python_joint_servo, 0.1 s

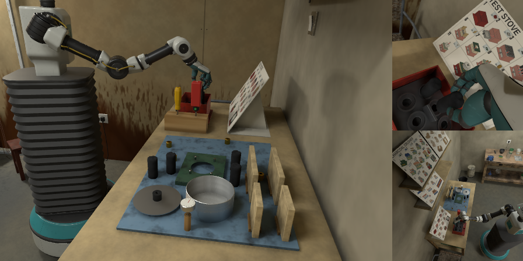R joints 57 -3 61 4 -80 -9, 699 -179 159, 0 1 -100, 98 20 0, 25, tips 15 26 124, 24 65 126, 6 66 125, -10 43 56, -22 42 51. Torso joints 349. Base. Camera 431 -1493 505, 17 90 -40, 98 -18 3
arm.servo_j([1.000, -0.055, 1.062, 0.076, -1.390, -0.150])
arm.gripper.move(0.025)
arm.move_thumb(0.015, 0.026, 0.124)
arm.move_index(0.024, 0.065, 0.126)
arm.move_middle(0.006, 0.066, 0.125)
arm.move_ring(-0.010, 0.043, 0.056)
arm.move_little(-0.022, 0.042, 0.051)
torso.move(0.349)
base.move(0.000, 0.000, 0.000)

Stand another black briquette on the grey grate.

arm.servo_j([0.981, -0.044, 1.051, 0.104, -1.357, -0.150])
arm.gripper.move(0.010)
arm.move_thumb(0.017, 0.039, 0.121)
arm.move_index(0.023, 0.058, 0.124)
arm.move_middle(0.006, 0.062, 0.123)
arm.move_little(-0.021, 0.041, 0.051)
